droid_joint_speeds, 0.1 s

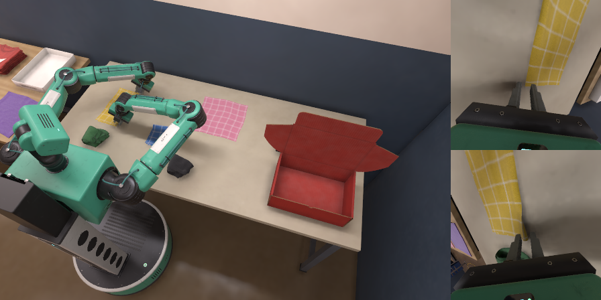R joints 103 22 -103 113 100 -50 88, 470 77 849, -1 48 -88, 0 -88 -48, 19. L joints 101 3 -109 59 92 -103 -128, 704 72 847, -1 47 -88, 1 88 47, 19. Torso joints 464. Base. Camera -249 -738 2019, 52 15 -84, 30 -95 1

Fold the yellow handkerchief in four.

[0.42, -0.29, -0.03, -0.18, 0.40, -0.40, 0.03, 0.75, 0.22, 0.27, 0.09, 0.23, 0.39, 0.27, -0.02, 0.75, -0.014, 0.000, 0.000, 0.00]
